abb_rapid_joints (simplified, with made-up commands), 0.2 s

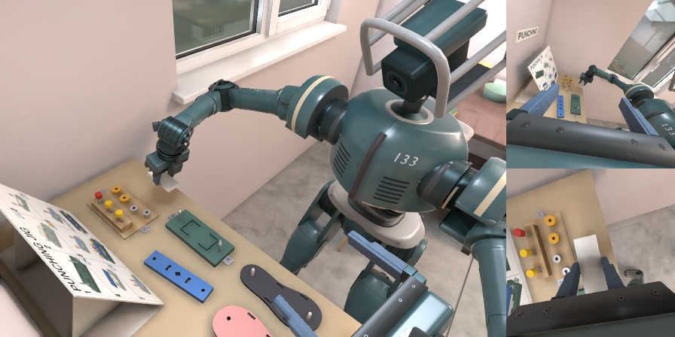R joints 29 72 -26 113 -121 108 112, 387 -456 109, 2 -32 -95, -100 -7 0, 39. L joints 72 31 -25 77 -54 89 -28, 497 122 443, -13 -98 -18, -96 8 27, 110. Torso joints 366. Base. Camera 722 197 782, -56 -51 -66, -73 68 9
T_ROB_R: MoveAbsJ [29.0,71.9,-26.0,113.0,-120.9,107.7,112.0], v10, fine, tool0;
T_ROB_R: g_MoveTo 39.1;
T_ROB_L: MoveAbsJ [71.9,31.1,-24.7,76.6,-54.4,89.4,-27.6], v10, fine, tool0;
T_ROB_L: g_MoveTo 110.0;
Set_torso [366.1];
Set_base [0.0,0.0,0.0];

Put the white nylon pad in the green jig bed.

T_ROB_R: MoveAbsJ [39.5,67.9,-37.7,117.5,-119.7,111.4,120.1], v300, fine, tool0;
T_ROB_R: g_MoveTo 29.6;
T_ROB_L: MoveAbsJ [72.0,31.1,-24.7,76.6,-54.4,89.4,-27.6], v10, fine, tool0;
Set_base [-0.3,0.0,0.0];
